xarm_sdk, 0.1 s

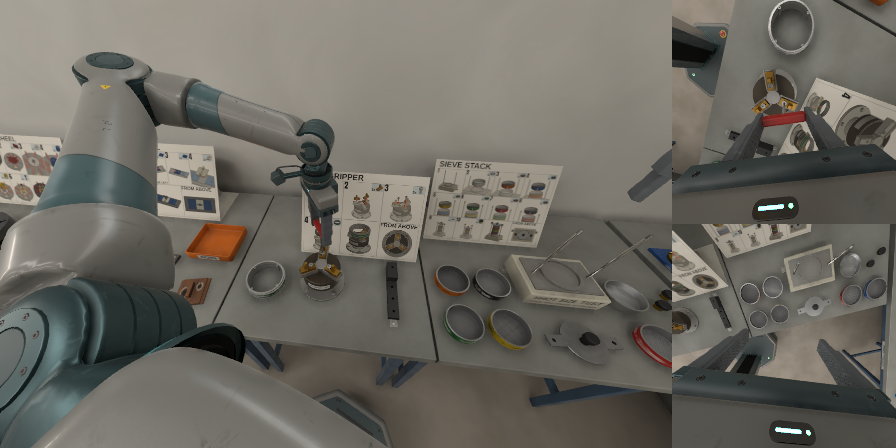R 583 -296 473, 0 0 -100, 0 -100 0, 128. L 469 283 217, 0 0 -100, 58 81 0, 74. Base. Camera 125 39 682, 60 34 -72, 49 -87 0
right.set_servo_cartesian([582.7, -295.5, 473.4, -179.8, -0.1, 0.0])
right.set_gripper_position(850)
left.set_servo_cartesian([469.4, 283.3, 217.0, 180.0, -0.2, 144.4])
left.set_gripper_position(490)
base.move(0.0, 0.0, 0.0)

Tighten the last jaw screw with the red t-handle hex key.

right.set_servo_cartesian([582.6, -295.2, 473.7, -179.8, -0.1, 0.0])
left.set_servo_cartesian([469.6, 282.9, 221.7, 179.8, 0.4, 147.4])
left.set_gripper_position(424)
base.move(0.0, -0.1, 0.0)
